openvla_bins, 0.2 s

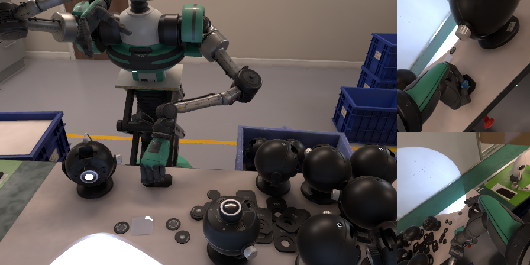R -242 -251 828, 63 77 -14, -73 51 -46, 96, tips 15 -12 123, 21 106 124, 4 106 125, -13 107 122, -28 104 102. L -143 152 959, 3 88 48, 34 -46 82, 6, tips 17 -31 105, 18 -60 106, 6 -43 72, -9 -40 64, -21 -39 58. Camera 652, 1 -84 -54

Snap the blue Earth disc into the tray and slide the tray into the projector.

128 128 128 128 128 128 255 128 128 128 128 128 128 128 128 128 128 128 128 128 128 128 127 128 129 128 128 128 24 128 132 130 126 122 131 128 128 130 127 128 130 128 128 130
